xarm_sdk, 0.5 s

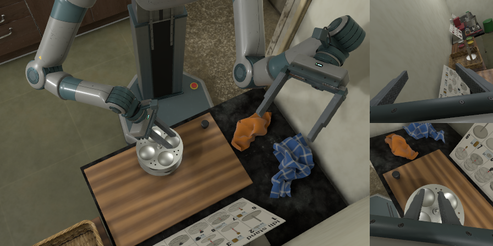R 492 -133 156, 36 51 -78, 84 -54 3, 36. L 707 77 600, 56 -77 -29, -81 -44 -40, 128. Camera 973 -291 1355, -40 17 -90, 31 95 4
right.set_servo_cartesian([491.6, -133.5, 155.6, 177.5, -38.5, 59.1])
right.set_gripper_position(240)
left.set_servo_cartesian([706.5, 77.5, 599.7, -126.6, -60.5, -111.2])
left.set_gripper_position(850)

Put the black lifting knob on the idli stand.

right.set_servo_cartesian([477.3, -60.4, 144.7, 174.7, -22.5, 77.1])
right.set_gripper_position(306)
left.set_servo_cartesian([706.8, 77.6, 599.5, -126.5, -60.5, -111.3])
